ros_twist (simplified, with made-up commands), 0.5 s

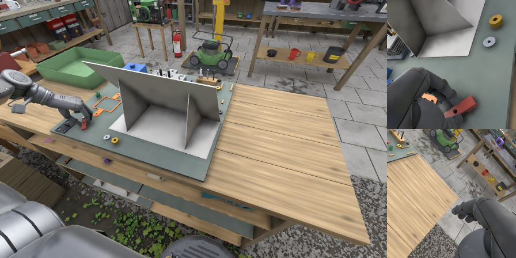R 372 -330 393, 0 0 -100, 97 26 0, 96, tips 15 -12 123, 21 106 124, 4 106 125, -13 107 122, -28 104 102. L 369 627 28, 0 0 -100, -68 73 0, 11, tips 15 -34 124, 23 -60 125, 6 -60 125, -9 -40 59, -21 -40 53. Base. Head 20 45. Camera 94 29 491, 62 24 -74, 34 -94 -2

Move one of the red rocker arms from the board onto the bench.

right_twist: {linear: {x: 0.000, y: 0.000, z: 0.000}, angular: {x: 0.00, y: 0.00, z: 0.00}}
right_gripper: {position: 0.096}
right_thumb: {thumb_x: 0.000, thumb_y: 0.000, thumb_z: 0.000}
right_index: {index_x: 0.000, index_y: 0.000, index_z: 0.000}
right_middle: {middle_x: 0.000, middle_y: 0.000, middle_z: 0.000}
right_ring: {ring_x: 0.000, ring_y: 0.000, ring_z: 0.000}
right_little: {little_x: 0.000, little_y: 0.000, little_z: 0.000}
left_twist: {linear: {x: -0.004, y: -0.013, z: 0.055}, angular: {x: 0.00, y: 0.00, z: 0.00}}
left_gripper: {position: 0.000}
left_thumb: {thumb_x: 0.000, thumb_y: 0.000, thumb_z: 0.000}
left_index: {index_x: 0.000, index_y: 0.000, index_z: 0.000}
left_middle: {middle_x: 0.000, middle_y: 0.000, middle_z: 0.000}
left_ring: {ring_x: -0.001, ring_y: -0.001, ring_z: -0.002}
left_little: {little_x: -0.001, little_y: -0.002, little_z: -0.002}
cmd_vel: {linear: {x: 0.000, y: 0.000}, angular: {z: 0.000}}
head: {pan: 0.00, tilt: 0.00}
